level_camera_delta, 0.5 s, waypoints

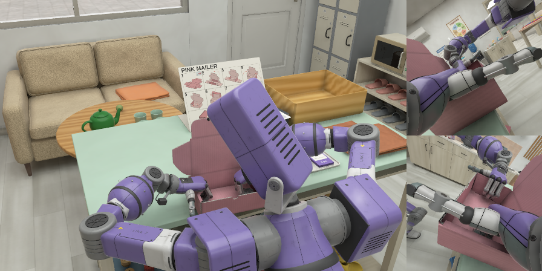R 149 864 1099, 9 99 -14, -98 6 -20, 14, tips 122 1 31, 20 32 95, 3 28 95, -8 34 96. L 7 848 1056, 44 89 12, -85 46 -26, 16, tips 122 -2 32, 19 -35 98, 5 -33 111, -9 -35 98. Base. Camera 1679, 0 48 88, 100 1 0

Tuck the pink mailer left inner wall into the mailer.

R504514498496500498501t500500500i500500500m500500500r497501505 L500501501500500500495t500501499i500509491m501502498r499505495 B500500500
